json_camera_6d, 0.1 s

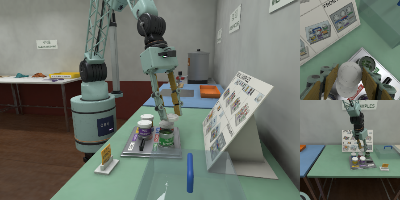R 77 43 749, 21 98 -6, -85 15 -51, 58. Base. Camera 1205, -2 -97 -23
{"arm": {"position": [0.077, 0.043, 0.749], "rotation": [0.485, -0.160, -0.860, -0.849, 0.150, -0.507], "gripper": 0.058}, "base": [0.000, 0.000, 0.000]}

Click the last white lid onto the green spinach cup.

{"arm": {"position": [0.060, 0.056, 0.713], "rotation": [0.502, -0.177, -0.846, -0.838, 0.141, -0.527], "gripper": 0.048}, "base": [0.000, 0.000, 0.000]}
